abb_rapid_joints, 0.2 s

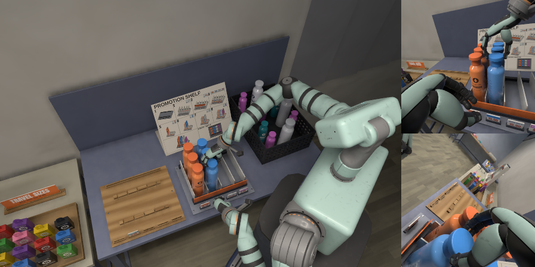R joints 72 40 -88 101 64 -46 51, 442 -11 233, 0 0 -100, 61 79 0, 38, tips 13 13 105, 21 64 105, 5 64 105. L joints -17 22 -25 139 33 -76 74, 291 107 225, 8 -57 -82, -99 -16 1, 13, tips 13 -27 104, 20 -52 106, 6 -52 105. Torso joints 440. Base. Camera 48 576 1348, 38 -49 -79, -80 -60 -1
T_ROB_R: MoveAbsJ [71.7,40.4,-87.9,101.0,64.4,-45.7,50.6], vmax, fine, tool0;
T_ROB_R: g_MoveTo 38.1;
T_ROB_R: Set_thumb [12.6,12.9,104.7];
T_ROB_R: Set_index [20.5,63.7,105.3];
T_ROB_R: Set_middle [5.2,63.6,105.3];
T_ROB_L: MoveAbsJ [-17.3,21.6,-25.0,138.9,32.6,-76.0,73.8], vmax, fine, tool0;
T_ROB_L: g_MoveTo 12.6;
T_ROB_L: Set_thumb [12.7,-27.0,104.5];
T_ROB_L: Set_index [19.9,-52.0,105.6];
T_ROB_L: Set_middle [5.6,-52.2,105.1];
Set_torso [439.5];
Set_base [0.0,0.0,0.0];

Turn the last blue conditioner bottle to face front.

T_ROB_R: MoveAbsJ [77.8,40.3,-95.6,100.9,62.5,-39.7,55.1], vmax, fine, tool0;
T_ROB_R: g_MoveTo 23.5;
T_ROB_R: Set_thumb [15.4,40.8,97.5];
T_ROB_R: Set_index [18.2,48.6,102.2];
T_ROB_R: Set_middle [5.0,49.5,101.2];
T_ROB_L: MoveAbsJ [-17.4,21.6,-25.1,138.7,32.4,-75.6,73.6], vmax, fine, tool0;
T_ROB_L: g_MoveTo 12.4;
T_ROB_L: Set_thumb [12.8,-26.8,104.5];
T_ROB_L: Set_index [19.9,-52.1,105.5];
T_ROB_L: Set_middle [5.6,-52.3,105.1];
Set_torso [441.2];
Set_base [-0.1,0.0,0.0];
